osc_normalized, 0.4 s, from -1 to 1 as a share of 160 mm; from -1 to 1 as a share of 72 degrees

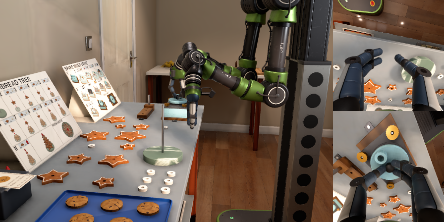R 467 -123 956, 0 0 -100, -80 60 0, 12, tips 0 -14 145, 12 14 146, -12 16 146. L 404 325 942, 0 0 -100, 1 100 0, 27, tips 0 22 146, 12 -21 146, -12 -21 146. Base. Camera 445 1555 1302, 4 -97 -25, -100 -5 1

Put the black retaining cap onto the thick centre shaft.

[0.000, 0.000, 0.000, 0.000, 0.000, 0.000, 0.72, 0.000, -0.068, 0.017, 0.000, 0.071, 0.021, 0.000, 0.058, 0.014, 0.000, 0.000, 0.000, 0.000, 0.000, 0.000, 0.57, 0.000, 0.000, 0.000, 0.000, 0.000, 0.000, 0.000, 0.000, 0.000, 0.000, 0.000, 0.000]
